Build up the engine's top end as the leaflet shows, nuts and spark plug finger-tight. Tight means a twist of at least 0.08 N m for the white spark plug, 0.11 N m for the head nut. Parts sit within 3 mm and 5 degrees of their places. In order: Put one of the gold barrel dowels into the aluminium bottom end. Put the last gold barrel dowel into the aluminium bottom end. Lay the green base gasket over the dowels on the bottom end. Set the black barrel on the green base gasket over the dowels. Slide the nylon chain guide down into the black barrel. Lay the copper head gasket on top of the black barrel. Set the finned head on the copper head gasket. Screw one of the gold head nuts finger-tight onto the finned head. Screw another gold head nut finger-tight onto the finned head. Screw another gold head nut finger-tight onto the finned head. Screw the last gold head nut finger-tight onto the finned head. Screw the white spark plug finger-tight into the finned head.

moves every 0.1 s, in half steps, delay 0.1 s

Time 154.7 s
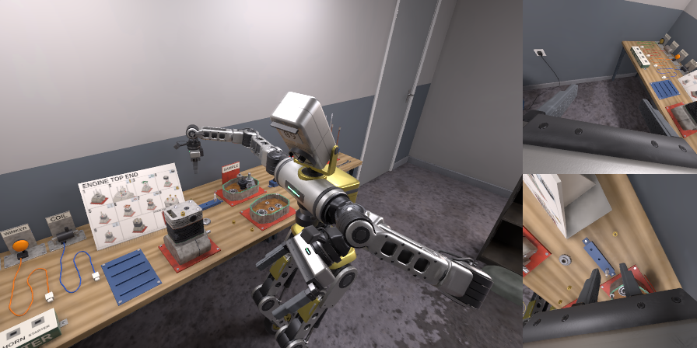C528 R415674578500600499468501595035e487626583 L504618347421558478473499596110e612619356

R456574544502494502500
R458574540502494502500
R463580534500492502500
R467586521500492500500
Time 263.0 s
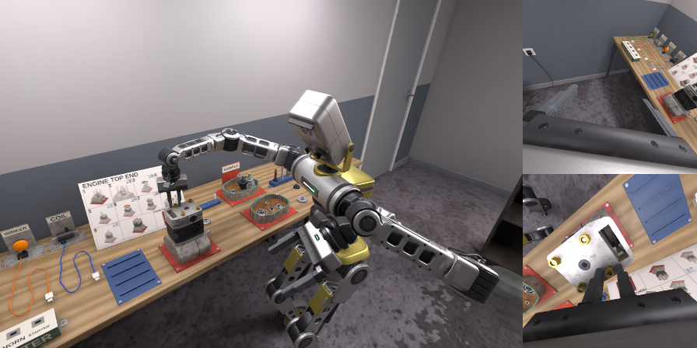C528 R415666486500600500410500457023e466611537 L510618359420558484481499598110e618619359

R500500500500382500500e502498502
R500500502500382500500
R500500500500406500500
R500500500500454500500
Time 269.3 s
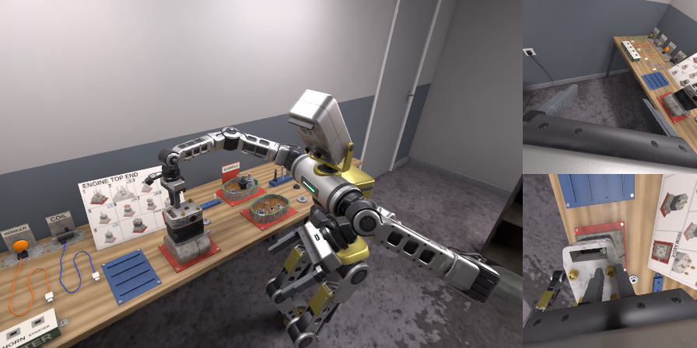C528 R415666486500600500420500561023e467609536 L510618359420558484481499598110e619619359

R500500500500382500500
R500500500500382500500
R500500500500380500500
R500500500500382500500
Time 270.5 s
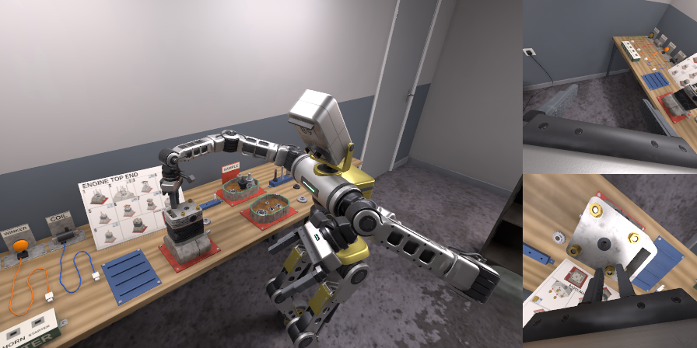C528 R415666486500600500495500400023e466613537 L510618359420558484481499598110e619618359

R500500500500500500477
hold
hold
hold
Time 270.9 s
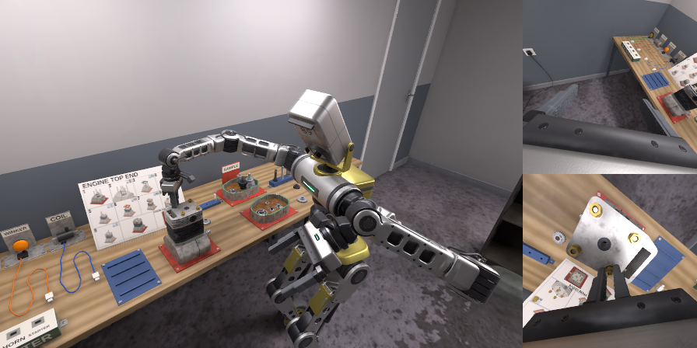C528 R415666486500600500495500400013e466613537 L510618359420558484481499598110e619618359

R500500498500526500500
R500500498500572500500
R500500498500606500500
R500500498500616500500
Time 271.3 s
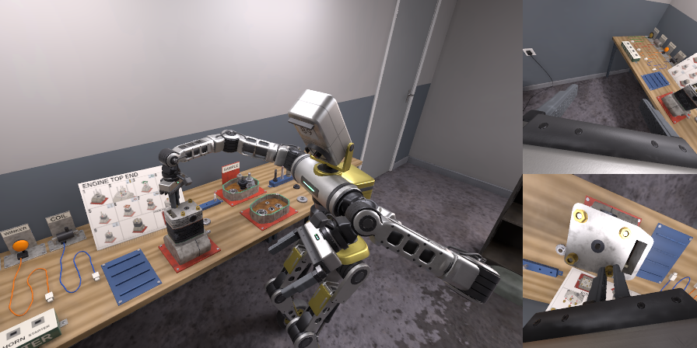C528 R415666486500600500462500408013e466613537 L510618359420558484481499598110e619618359

R500500498500618500500e502486496
R500500498500618500500
R500500498500618500500
R500500498500618500500
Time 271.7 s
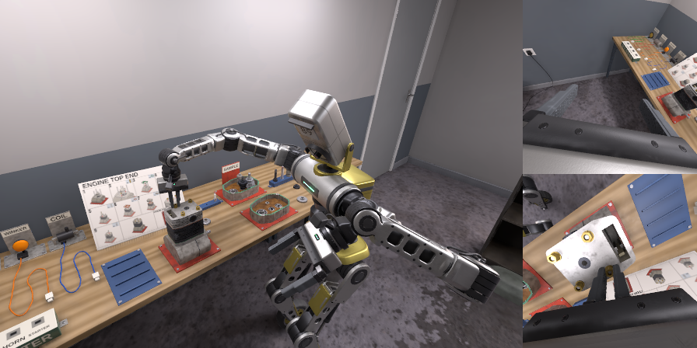C528 R415666486500600500405500470013e466611537 L510618359420558484481500598110e618619359

R500500498500618500500
R500500498500618500500
R500500498500618500500
R498500498500618500500
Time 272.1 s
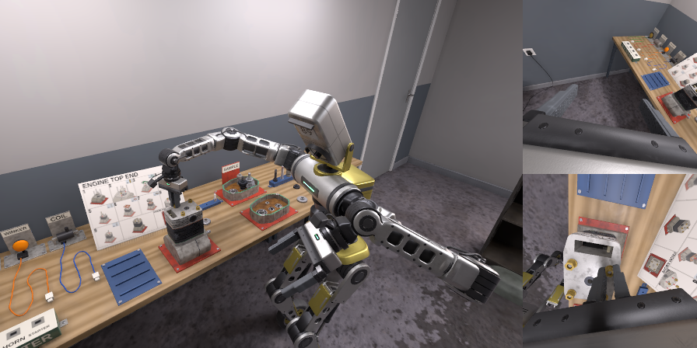C528 R415666486500600500416500554013e467610537 L510618359420558484481499598110e618619359

R498500498500618500500e502488494
R498500498500618500500
R498500498500618500500
R498500498500620500500
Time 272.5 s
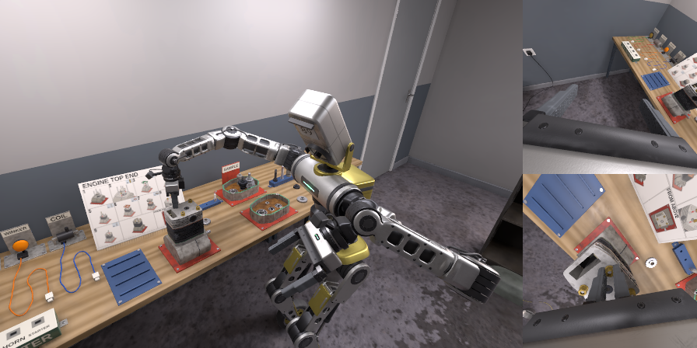C528 R415666486500600500487500599013e467608536 L510618359420557484481499598110e619618359

R498500498500620502500
R498500498500618502500e504486496
R498500498500618500500
R498500498500618500500
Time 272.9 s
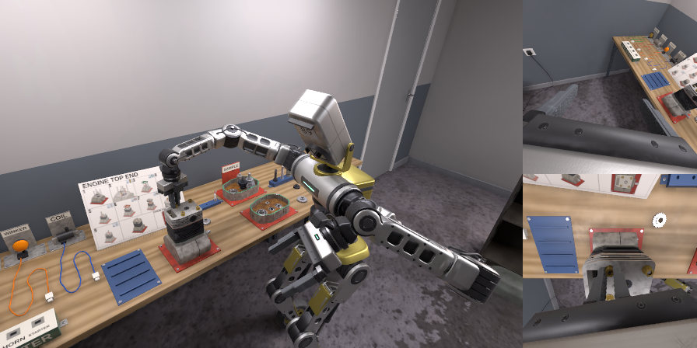C528 R415666486500600500568500574013e467606535 L510618360420558484481500598110e619619359

R498500498500618500500
R498500498500618502500
R500500498500618502500
R500500498500618500500e506484494
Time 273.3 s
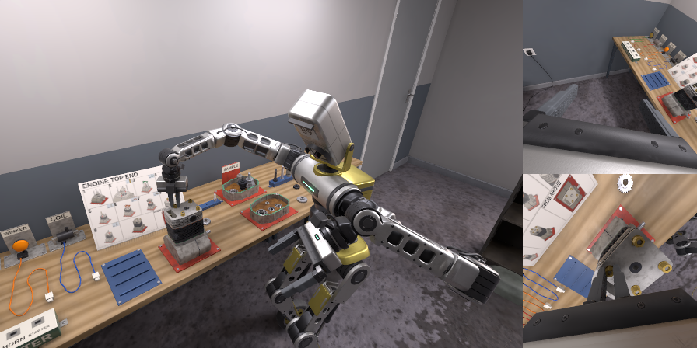C528 R415666486500600500600500496013e468604534 L510618359420558484481499598110e618619359

R500500498498592500500
R500500498498546500500
R500498498500512500500
hold
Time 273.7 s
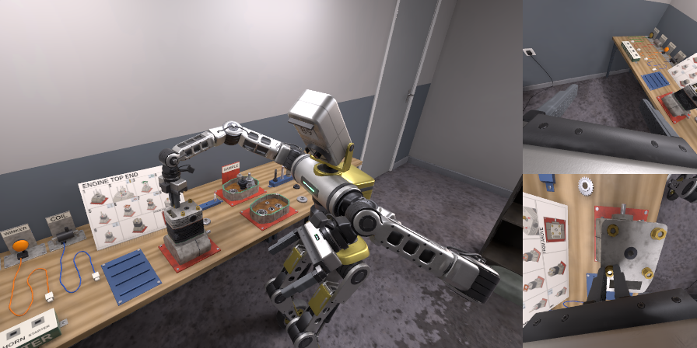C528 R415666486500600500584500446013e469602534 L510618360420558484481499598110e618619359

hold
R500498498500500500510
hold
hold
hold
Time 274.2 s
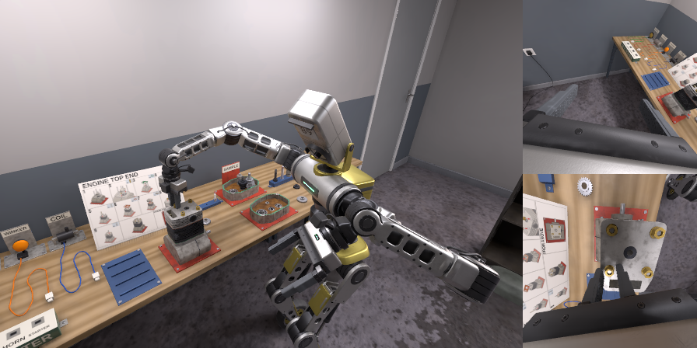C528 R415666486500600500584500445023e469602533 L510618359420558484481499598110e618619359

R500502502500474500500
R498502500500430500500
R498500500500398500500
R500500500500388500500
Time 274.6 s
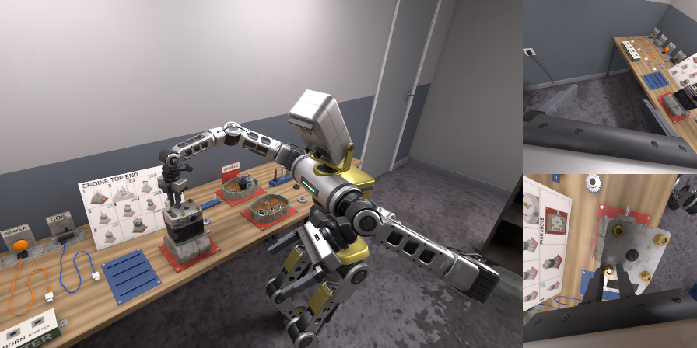C528 R415666486500600500594500466023e468603534 L510618359420558484481499598110e618619359

R500500502500386500500
R500500502500386500500
R500500500500388500500
R500502500500388500500e498504500
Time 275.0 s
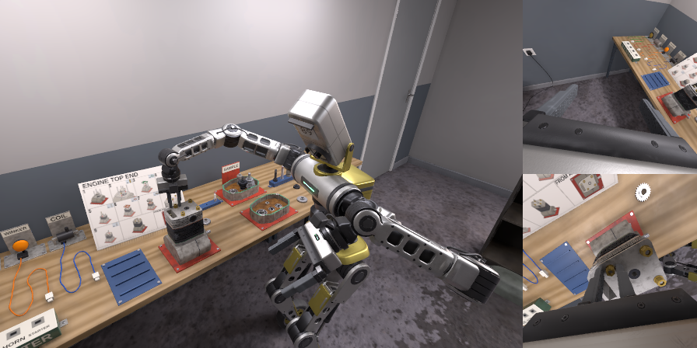C528 R415666486500600500588500547023e468605535 L510618359420558484481499598110e618619359

R500500500500386500500
R500500500500386502500
R500500500500386502500
R500500500500386500500
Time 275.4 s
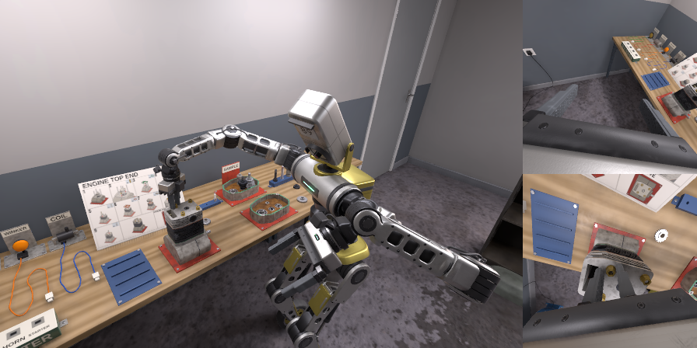C528 R415666486500600500524500597023e467607536 L510618359420558484481499598110e619618359

R500500500500386500500
R500500500500388500500
R500500500500388500500
R500500500500386500500e498502498
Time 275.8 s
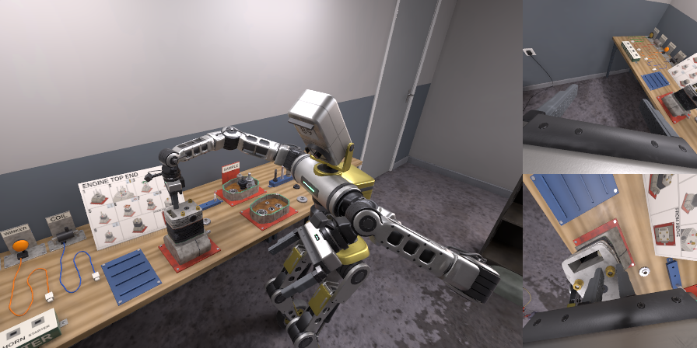C528 R415666486500600500444500583023e467609536 L510618359420558484481499598110e619618359

R500500500500386500500
R500500498500386500500
R500500500500386500500
R500500500500388500500
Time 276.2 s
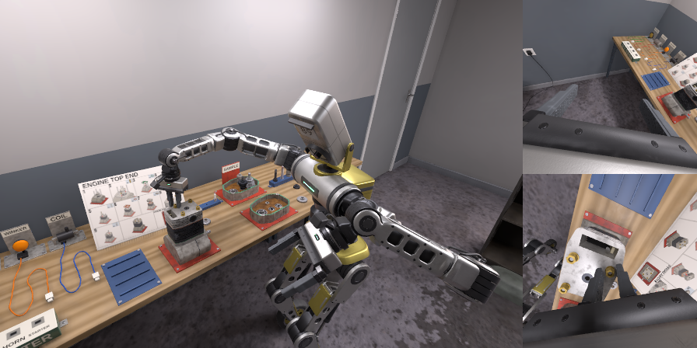C528 R415666486500600500401500514023e466610536 L510618359420558484481499598110e619619359

R500500500500412502500
R500500500500456500500
R500500500500488500500
hold
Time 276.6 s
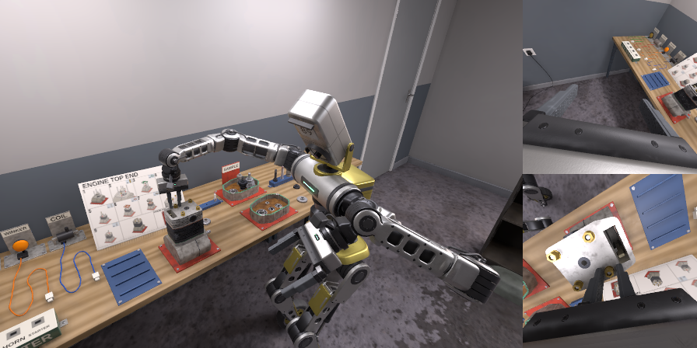C528 R415666486500600500411500455023e466612537 L510618359420558484481499598110e618619359

hold
R500500500500500500477
hold
hold
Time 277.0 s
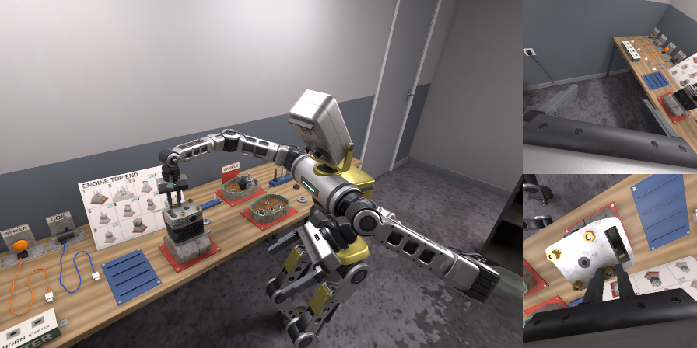C528 R416666486500600500411500454013e466612537 L510618359420558484481499598110e618619359

hold
R498500500500526500500
R498500500500568500500
R498500500500600500500e504486498
